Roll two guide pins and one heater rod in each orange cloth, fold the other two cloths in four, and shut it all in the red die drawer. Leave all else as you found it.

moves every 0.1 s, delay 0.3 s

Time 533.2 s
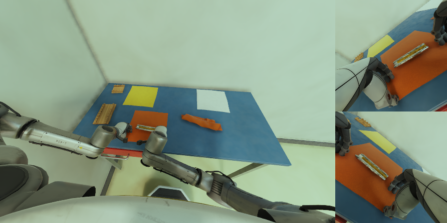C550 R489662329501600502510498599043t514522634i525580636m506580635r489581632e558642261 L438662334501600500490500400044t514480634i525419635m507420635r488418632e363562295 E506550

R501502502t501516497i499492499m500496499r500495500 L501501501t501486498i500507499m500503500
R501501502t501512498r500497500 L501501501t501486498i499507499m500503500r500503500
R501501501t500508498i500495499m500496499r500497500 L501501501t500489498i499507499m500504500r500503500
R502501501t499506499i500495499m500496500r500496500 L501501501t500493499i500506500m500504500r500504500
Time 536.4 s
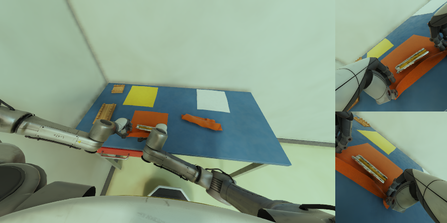C550 R489662332501600502510498599003t518544632i524561634m507565635r489561632e558641263 L439656337500600499482499402020t516467634i525432636m506432635r489431631e363556296 E506550

Rt500508497r500499500 L508496498500508500500t499503500i500496500m500497500r500497500
Rt500508497 L510497498500508500500t499504500i500496500m500496500r500496500e504496506
Rt500509497i500495498r500499500 L508498498500506500500i500496500
Rt500509497m499495498 Lr500497500
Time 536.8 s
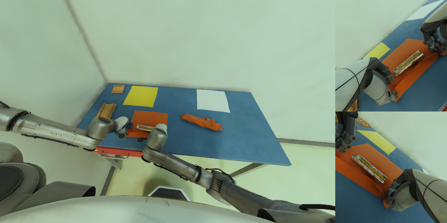C550 R489661332501600502510498599003t518544633i524561634m507565635r489560632e558641263 L441654337500600499472499404025t515470634i525429636m506428635r489428631e363554295 E506550

Rt500509497 L502499499
Rt500509497 L501499499
Rt500509497
Rt500509497
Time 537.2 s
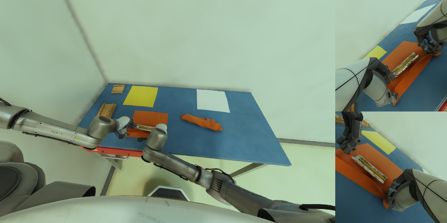C550 R489661332501600502510498599002t518544633i525560634m506564635r489559632e558641263 L443653336500600499465499406033t515474634i525425635m506425636r489424631e364552297 E506550

R502501499t500509497
R502499499t500509497
R501498500t500509497r500499500
R501497500t500509497i499495499e501498505
R501496500t500509497
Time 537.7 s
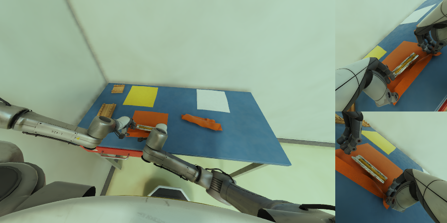C550 R489661332501600502510498599002t518544633i525560634m506564635r489559632e558641263 L443653336500600499465499406033t515474634i525425635m506425636r488424631e364552297 E506550

R501496500t500508497
R501495500t500509497i499494498m500497499
R501495500t500509497r500499500
Rt500509497m500497499
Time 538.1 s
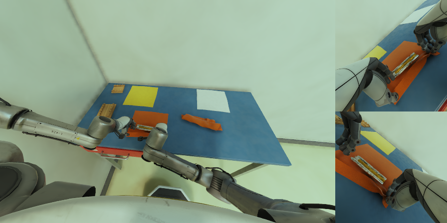C550 R489660333501600502510498599000t518545633i525560634m506562635r489558632e558640264 L443653336500600499465499406033t515474634i525425635m506425636r488424631e364552297 E506550

R501498499t500509497m500496499
Rt500509497
Rt500510497
Rt501510496i499493498
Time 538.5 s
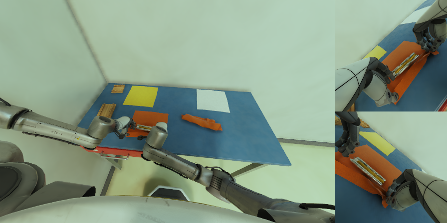C550 R489659333501600502510498599000t518545633i525560635m506562635r489557632e558640265 L443653336500600499465499406033t515474634i525425635m506425636r488424631e364552297 E506550

R501499499500496500500t501510496r500499500 L506499499500499500500t500501500i500499500m500499500
R501499499500491500500t501510496m500496498 L513500498500498500500t500500499i501500500m500500499
R501499499500489500500t501511496 L517501497500497500500t500501500i500499500m500499500r500499500
R501499499500489501500t501511496 L517502497500496500500
R501500499500489501500t501511496 L514502498500496500500t500502500i500498500m500498500r500498500
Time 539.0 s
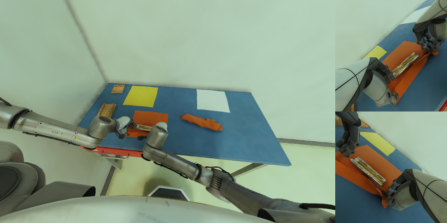C550 R489659333501600502508498600000t518544633i525560635m506561635r489557632e558640265 L444653336501600499466499406034t514474634i525425635m506424636r488424631e364553297 E506550

R501499499501488500500t501511496 L511503498500496501500t500501500
R501499499501488500500t501511496 L509504498i500499500m500499500
R501499499500488500500t501511496e515495508 L508505498500499500500
R501499499499492501500t501511496 L506506498
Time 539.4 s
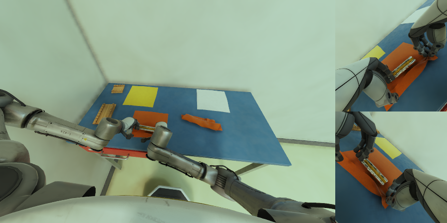C550 R489659333500600502489498599000t518544633i525560635m506560635r489556632e565639267 L450655336501600498471499404036t514476634i525423635m506423635r488422631e369559303 E506550

R500499499500497501500t501511496 L504507499
Rt501511496 L503506499501500500500
Rt501511496 L501505499
Rt501511496 L500505499
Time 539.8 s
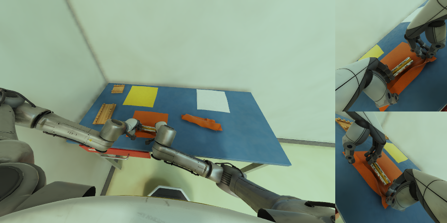C550 R489659333500600502476498597000t518544633i525560635m506560634r489556632e569638269 L453657335500600498473498404038t514476634i525422635m506422635r488422631e370561304 E506550

Rt501511496 L501504499
Rt501511496 L501503499e503499504
Rt501511496 L501502499e503500503
Rt501511496 L501501499
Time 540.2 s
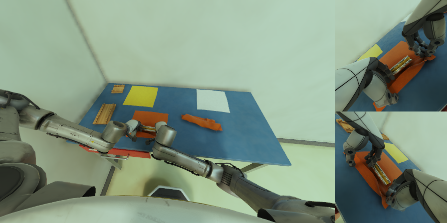C550 R489659333500600502475498597000t518544633i525560635m506560634r489556632e570638269 L453660335500600499473499404038t514476634i525422635m506422635r488422631e371564305 E506550

Rt501511496
Rt501511496
Rt501511496
Rt501511496
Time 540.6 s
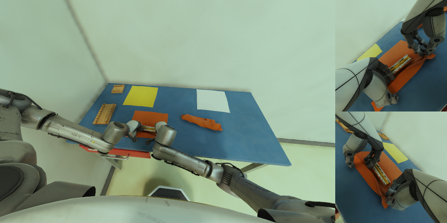C550 R489659333500600502476498597000t518544633i525560635m506560634r489556632e569638269 L453662335500600499473499404038t514476634i525422635m506422635r488422631e372565305 E506550

Rt501511496
Rt501511496 L501500499
Rt501511496 L501501499i500501500m500501500
Rt501511496 L501501498t500497500i500502500r500504500
Rt501511496 L500500497t501493499i500504499m500502499r500506500
Rt501511496 L500499497t501488498i499506499m500503499r500506500
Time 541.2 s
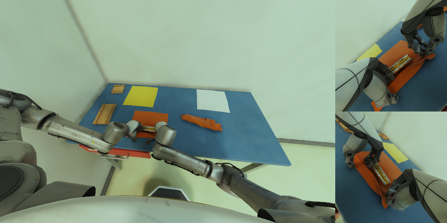C550 R489659333500600502476498597000t518544633i525560635m506560634r489556632e569638269 L453662335500600499473499404037t514476634i525422635m506422635r488422631e372565305 E506550

Rt501511496 L500499497t501488497i499507498m500504499r500504500
Rt501511496 L500499496t500492498i499505499r500503500
Rt501511496 Lt499506502i501498501m500500501r500499500
Rt501511496 L501499497i501495501m500498501r500499500
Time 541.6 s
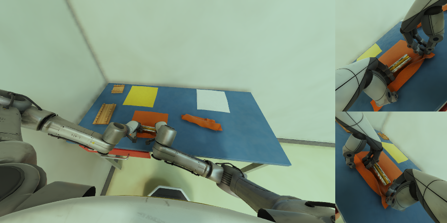C550 R489659333500600502476498597000t518544633i525560635m506560634r489556632e569638269 L453662335500600499473499404028t515470633i525426635m506425634r488427631e371565305 E506550

Rt501511496 Lt499502501i501499501m500500501r500502500
Rt501511496 Lt500502500i500501500r501500500
Rt501511496 Lt500497499i500501500m500501500r500502500
Rt501511496 Lt500502501m500502500r500498500
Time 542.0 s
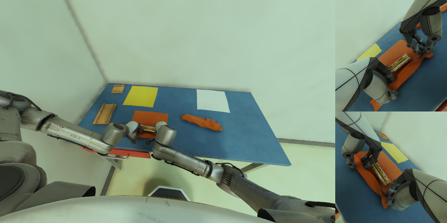C550 R489659333500600502476498597000t518544633i525560635m506560634r489556632e569638269 L453662334500600499473499404026t515469634i525427635m506426635r488428631e371565305 E506550

Rt501511496 Li500500501
Rt501511496
Rt501511496 Li500501500
Rt501511496 Lt500498500i500502500m500501500r500501500
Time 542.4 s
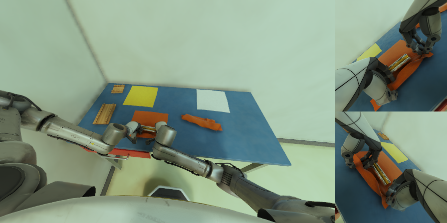C550 R489659333500600502476498597000t518544633i525560635m506560634r489556632e569638269 L453662334500600499473499404025t515469634i525428635m506427635r489429631e371565305 E506550

Rt501511496 Lt500497499i500503499r500504500
Rt501511496 L500499498t501492498i500505499m500502499r500507500
Rt501511496 L500499497t500498500i500502500m500502500r500501500
Rt501511496 L500499496m500501500r500503500
Rt501511496 L500499496t500497500i500501500m500501500r500502500
Rt501511496 L500499497t500500501i500502500m500501500
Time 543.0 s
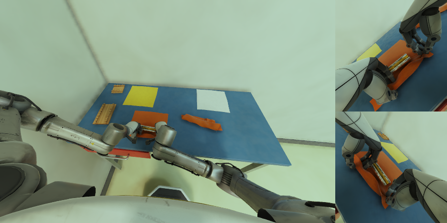C550 R489659333500600502476498597000t518544633i525560635m506560634r489556632e569638269 L453662334500600499473499404021t516467634i525431635m506429635r489431631e371565304 E506550

Rt501511496 L500499497t500497500i500504500m500504500r500502500
Rt501511496 L500499497t500498500i500504500m500504500r500502500
Rt501511496 Lt501495500i500505500m500505500r500505500
Rt501511496 Li500505500m500505500r500505500
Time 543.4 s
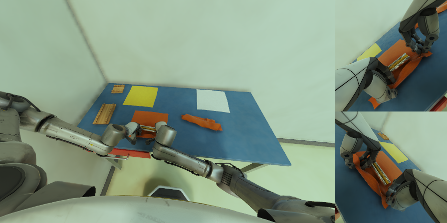C550 R489659333500600502476498597000t518544633i525560635m506560634r489556632e569638269 L453662333500600499473499404016t516464634i525433635m506431635r489434631e371565304 E506550

Rt501511496 Lt501496500i500505500r500505500
Rt501511496 Lt501495500i500505500m500505500r500505500
Rt501511496 Li500506500m500505500r500505500
Rt501511496 Lt501495500i500506500m500505500r500505500
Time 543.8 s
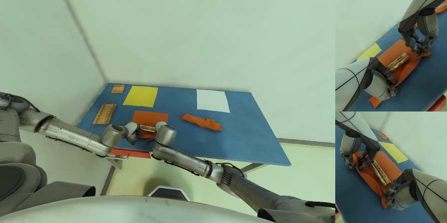C550 R489659333500600502476498597000t518544633i525560635m506560634r489556632e569638269 L452662332500600499473499404008t517461634i525438635m506436635r489439631e370565304 E506550

Rt501511496 Lt501495500i500507499m500506500r500505500
Rt501511496 Lt501493499i499507498m500506499r500504500
Rt501511496 Lt501497499m500507499
Rt501511496 Lt501492498i498505498m500503498
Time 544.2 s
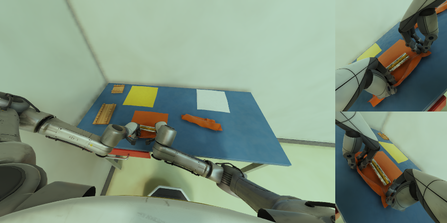C550 R489659333500600502476498597000t518544633i525560635m506560634r489556632e569638269 L452662332500600499473499404001t517459635i526442636m506440636r489444632e370565304 E506550

Rt501511496 Lt502486496i498507497m500504497
Rt501511496 Lt502480494i497510497m500505497
Rt501511496 Lt502480493i497512496
Rt501511496 Lt502480493m499507497
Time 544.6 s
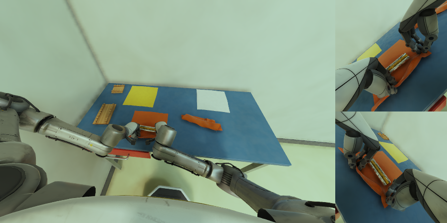C550 R489659333500600502476498597000t518544633i525560635m506560634r489556632e569638269 L452662332500600499473499404000t517460636i526445636m507443637r489448632e370565304 E506550

Rt501511496 Lt502480493
Rt501511496 Lt502480493
Rt501511496 Lt502480493
Rt501511496 Lt502480493
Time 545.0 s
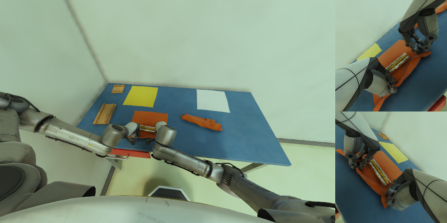C550 R489659333500600502476498597000t518544633i525560635m506560634r489556632e569638269 L452662332500600499473499404000t517458636i526444636m507442636r489448632e370565304 E506550

Rt501511496 Lt502480493
Rt501511496 Lt502480493
Rt501511496 Lt502480493
Rt501511496 L501498499t502480493
Rt501511496 L501495500t502480493
Rt501511496 L501494501t502480493
Rt501511496 L501493501t502480493
Rt501511496 L501494502t502480493
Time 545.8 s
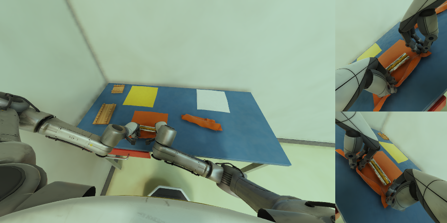C550 R489659333500600502476498597000t518544633i525560635m506560634r489556632e569638269 L453661332500600499473499404000t517458636i526445636m506442636r489448632e370565304 E506550

Rt501511496 L501494503t502480493
Rt501511496 L501494503t502480493
Rt501511496 L501493504t502480493
Rt501511496 L501494505t502480493
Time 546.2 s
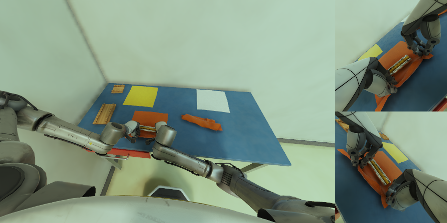C550 R489659333500600502476498597000t518544633i525560635m506560634r489556632e569638269 L453659333500600499473499404000t517458636i526445636m506442636r489448632e370564304 E506550

Rt501511496 L501494505t502480493
Rt501511496 L501494506t502480493e503492505
Rt501511496 L501494506t502480493
Rt501511496 L501496504t502480493
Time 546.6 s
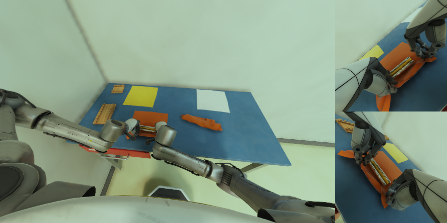C550 R489659333500600502476498597000t518544633i525560635m506560634r489556632e569638269 L453657336500600499473499404000t517458636i526445636m506443636r489448632e370562304 E506550

Rt501511496 Lt502480493
Rt501511496 Lt502480493
Rt501511496 Lt502480493
Rt501511496 Lt502480493
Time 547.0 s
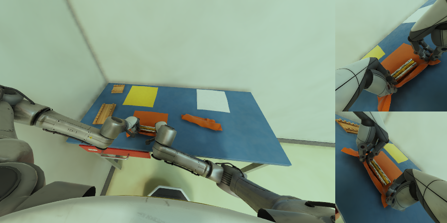C550 R489659333500600502476498597000t518544633i525560635m506560634r489556632e569638269 L453655338500600499473499404000t517458636i526445636m506443636r489448632e370559305 E506550

Rt501511496 Lt502480493
R502498500499500500500t501511496 L501499501499500500500t502480493
R501495503498500499500t501511496 L501497505498500501500t502480493
R501493506497500499500t501511496 L501495508497500502500t502480493
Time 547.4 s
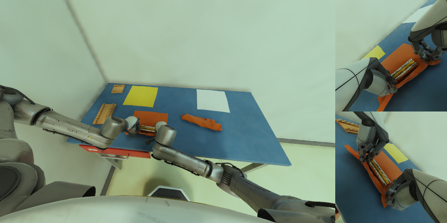C550 R489659333500600502476498597000t518544633i525560635m506560634r489556632e569638269 L453655338500600499473499404000t517458636i526445636m506443636r489448632e371559305 E506550

R501493507497501499500t501511496 L502496509496500501500t502480493
R501493507497501499500t501511496 L502496509496500501500t502480493
R501494507496501499500t501511496 L502496509496500501500t502480493
R501496508496501500500t501511496e497493513 L502497509496500502500t502480493
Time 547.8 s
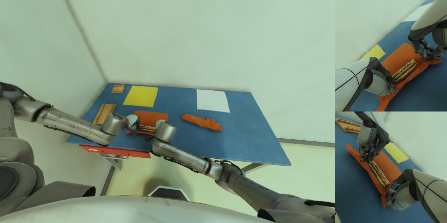C550 R489657335501600499476501597000t518544633i525560635m506560634r489556632e568637271 L453654341499600495473495404000t517458636i526445636m506443636r489448632e372557307 E506550

R501497508496500500500t501511496e500491516 L502499509495500502500t502480493
R502499508496500499500t501511496e501490517 L502499509495500502500t502480493
R502499509496501499500t501511496e501489518 L502499510495500501500t502480493
R501499509496501499500t501511496e501489518 L502500510495500502500t502480493
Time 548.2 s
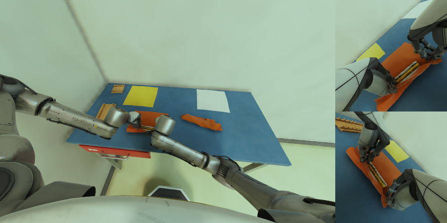C550 R489655338502600493477507597000t518544633i525559635m506560634r489556632e566635275 L453654345497599489473488404000t517458636i526445636m506443636r489448632e374553310 E506550

R501499509496501499500t501511496e501489518 L502501509495500502500t502480493
R502499509495501499500t501511496e501488517 L502500510495500502500t502480493
R502499509495500499500t501511496e500488516 L502500509495500501500t502480493
R501499508496500499500t501511496e501489515 L502501508496500502500t502480493
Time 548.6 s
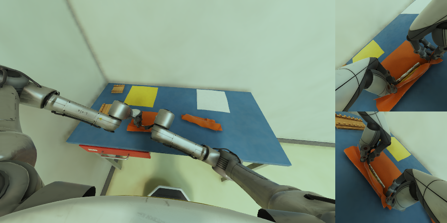C550 R489655343504599486478515597000t518544633i525559635m506560634r489556632e567630284 L454654349495598480474479406000t517458636i526445636m506443636r489448632e379549315 E506550

R501500507497501500500t501511496e502489514 L502501507496500502500t502480493
R501501506497501500500t501511496e502489513 L502501507497500501500t502480493
R502501506497500500500t501511496e502490513 L502501507497500501500t502480493
R502502506497500499500t501511496e502490512 L501503506497500501500t502480493
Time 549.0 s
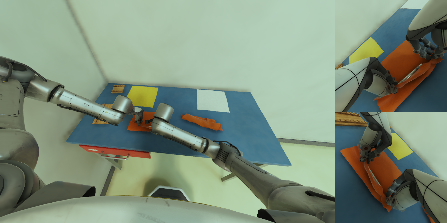C550 R490656346505598480479521596000t518544633i525559635m506560634r489556632e567626289 L454655353493596474474473407000t517458636i526445636m506443636r489448632e382546318 E506550

R502502506498501499500t501511496e502490512 L501503506497500501500t502480493
R502503506498501500500t501511496e502490511 L501504505497500501500t502480493
R502504505497500500500t501511496e502490510 L502504504497500501500t502480493
R501504504497500500500t501511496e500491508 L502505504497500502500t502480493
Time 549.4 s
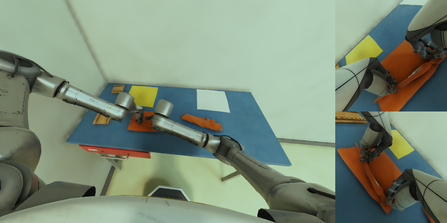C550 R490657349506597475480525595000t518544633i525559635m506560634r489556632e568622294 L454656356492595469475468409000t517458636i526445636m506443636r489448632e386545321 E506550

R501504504498501499500t501511496 L501505504497500502500t502480493
R502503503498501500500t501511496 L501504503t502480493
R501501501499500500500t501511496 Lt502480493
Rt501511496 L500500499500500500500t502480493
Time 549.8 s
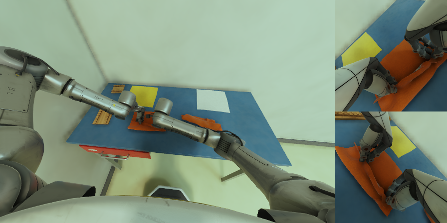C550 R490659351507595471481530594000t518544633i525559635m506560635r489556632e568618298 L454659358490593463475462411000t517458636i526445636m506443636r489448632e391544324 E506550

Rt501511496 Lt502480493
Rt501511496 Lt502480493
Rt501511496 L501499499t502480493
Rt501511496 Lt502481493
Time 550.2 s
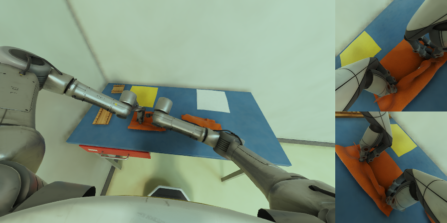C550 R490660352507595470482531593000t518544633i525559635m506560635r489556632e568618298 L455660359490592463475462411000t517458636i526445636m506443636r489448632e392545325 E506550

Rt500507497i499496498m500498499r500502500 Lt502485495i498507497m500503498r500498500
R501499500t500501500i500499500m501500500r500504500 L501499500t501491497i498504498r500497500
Rt499492501i500506501m500505501r500510500 Lt500499498i499497499m500498499r500493500
R501499500t499494502i501503501m500502501r500506500 L501498500t500498499i499500499m500501499r500496500
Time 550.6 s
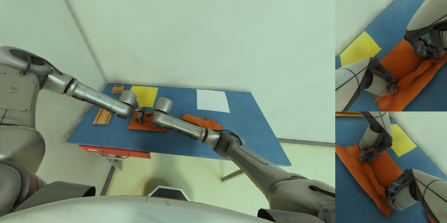C550 R490660352507595470481531593000t518544633i525559635m506560635r489556632e568618298 L455660359490592463475462411000t517458636i526445636m506443636r489448632e392545325 E506550

R501499500t498491501i500507500m500505500r500507500 Lt500501499i499497499m500498499r500495500
R501499500t499492500i500507500m500506500r500507500 L501498500t499505499i499494499m500494500r500493500
R501499500t499493500i500507500m500507500r500507500 Lt499509499i499489499m500489500r500490500
Rt499495500 Lt498511500i500488500m500489501r500489500
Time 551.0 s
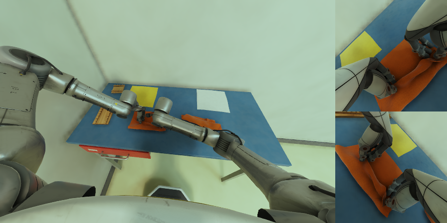C550 R490660352507595470481531593009t517538634i525563636m507564636r489564632e568618298 L455659359490592463475462411000t517458635i525442636m506442635r489443631e392545325 E506550

Ri500502500 Lt499507500i500493500m500493500r500493500
Li501498501
hold
Lt500501500i500500501r500499500
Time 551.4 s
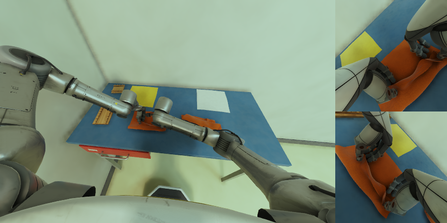C550 R490660353507595470481531593023t515531634i525570635m507570635r489571632e568618299 L455659359490592463475462411020t516467634i524431635m506431635r489432631e392544325 E506550

R501494500i500501500m500501500r500501500 L501494501
R501489501 L501488504t500502501i500499500m500499501r500499500
R501487502t500499500i500501500m500501500e501492508 L501485504m500499500r500499500
R502487501e504489511 L501486502e504488502
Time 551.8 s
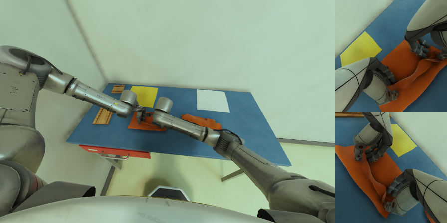C550 R490660353507595470481531593024t515531634i525571635m507571635r489571632e568618299 L455659359490592463475462411022t515468634i525430636m506430635r489429631e392544325 E506550

R502488501t500498500i500501500m500501500r500501500e505488511 L501488500
R503488501t500499500e506488510 L502489498502499500500t500499500i500501500m500501500r500501500
R506489501503496501500t500498500i500502500m500502500r500502500 L504490493505498499500
R510488500506492502500t500499500i500501500m500501500r500501500 L507490488508497498500t500497500i500502500
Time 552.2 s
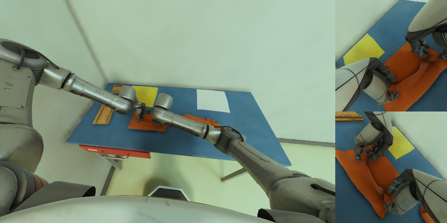C550 R491654354507595470481531593026t515530634i525572635m507572636r489572632e569615301 L455654361490592463475462411025t515470635i525429636m506429635r489428631e393540325 E506550

R518489499507490502500t500498500i500502500m500502500r500502500 L509491484510497497500t500496499r500502500
R523490498507489502500t500499500i500501500m500501500r500501500 L511493482511497497500t501492498i499504499m500501500r500502500
R526492499506489503500t500498500i500502500m500502500r500502500 L510496482510497498500t500499500i500501500m500502500
R526493501506489503500t500499500i500501500m500501500r500501500 L509499483509497498500t500497499i500503499m500501499r500502500
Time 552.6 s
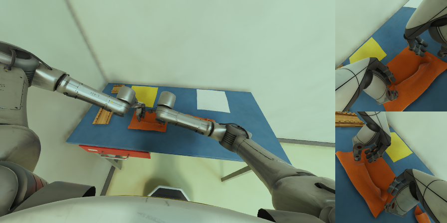C550 R494650355507597476474525593029t515528634i525573635m507573636r489574632e574611303 L457650359493595471478470407022t515468635i525431636m506430635r489429631e389539322 E506550

R524494502506489503500t500497500i500502500m500502500r500502500 L508501484508497498500t499503501i501500500m500501500r500501500
R522494504506488503500t500499500i500501500m500501500r500500499 L507502483508497498500t499500500i500501500r500502500
R521495505506487504500t500497500i500502500m500502500r500502500 L507503483509497498500t500496499i499502500m500501500r500501500
R521496507505486504500t500499500i500501500m500501500r500501500 L507505482509497498500t500499500i500501500m500501500r500501500e501521499
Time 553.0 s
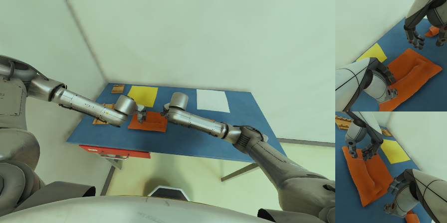C550 R504647356506599487458515590032t515527634i525575635m507575636r489576632e587611300 L460648352497599485481484403016t516464634i525433635m506431635r489432631e383546319 E506550

R521497509505486504500t500498500i500502500m500502500r500503500 L508507482509498498500r500501500
R520497510505488504500t500498500i500502500m500502500 L507509483508498499500t500497499i500502499m500501499
R514498506504492503500 L504506488505498499500t500501500i500500501m500502500
L502502494t500498500i500501500m500501500
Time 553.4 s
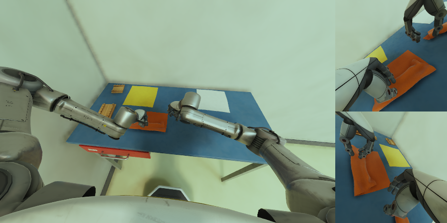C550 R512645359503600496440505580036t514524634i525577635m507577636r489577631e600608297 L463650346500600498485498401013t516463633i525435635m506432635r489433631e382555317 E506550

Lt500494499i499503499m500501500
Lt500502501i500499500m500500501
Lm500501501
hold
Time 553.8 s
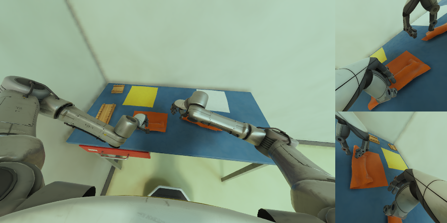C550 R517645362500600501433499574040t514523634i525579635m507579636r489579631e607606294 L465653343501600504487504401012t516463634i525435635m506434635r489434631e382562316 E506550

R500500498
hold
hold
hold
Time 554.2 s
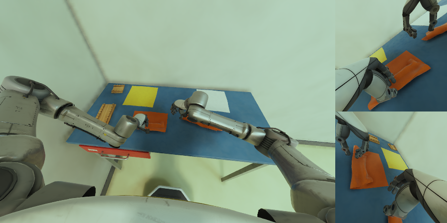C550 R517645362500600501433499574040t514523634i525579635m507579636r489579631e607606294 L465653343501600504487504401014t516464634i525434635m506434636r489434631e382562316 E506550

R501500499 L500504498500499500500
L500508497500498500500
L500510497500498500500
L500508498501498500500
L500507498
